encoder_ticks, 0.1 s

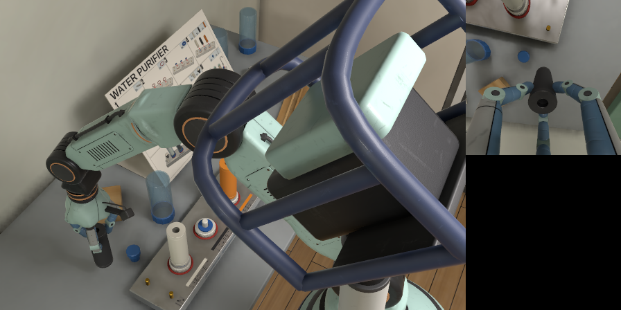R joints -11 35 91 -1 48 -61, 531 107 158, 0 1 -100, 31 95 1, 35, tips 0 -26 146, 22 12 146, -22 13 146. Torso joints 302. Base. Camera -69 547 1189, 34 -57 -75, -86 -50 0
1923,2444,3081,2041,2598,1357,35,0,-26,146,22,12,146,-22,13,146,302,0,0,2048

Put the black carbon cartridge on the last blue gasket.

1978,2407,3120,2046,2600,1321,21,0,-12,140,2,2,136,-5,2,137,302,0,0,2048
